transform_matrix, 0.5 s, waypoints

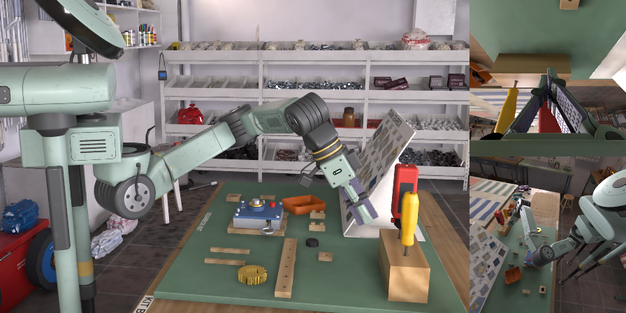R 720 -241 132, 49 -17 -86, 34 94 0, 0. Base. Camera 269 -1188 502, 18 96 -23, 98 -18 -1
matrix: -0.804 0.339 0.488 0.720 0.291 0.941 -0.173 -0.241 -0.518 0.003 -0.855 0.132; gripper: 0.000
base: 0.000 0.000 0.000

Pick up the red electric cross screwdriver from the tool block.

matrix: -0.931 0.339 0.134 0.719 0.335 0.941 -0.053 -0.237 -0.144 -0.004 -0.990 0.178; gripper: 0.052
